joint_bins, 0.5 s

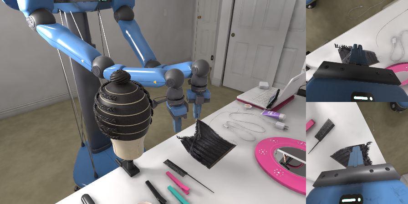R joints -25 54 41 3 -91 -41, 666 69 833, 3 8 -100, -92 40 0, 0. L joints 0 38 71 0 -110 -39, 646 215 833, 0 0 -100, 63 78 0, 2. Torso joints 582. Camera 1114 -410 1297, -70 55 -46, 63 77 -3

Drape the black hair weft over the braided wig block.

123 115 140 129 142 166 109 128 128 128 128 128 128 8 128
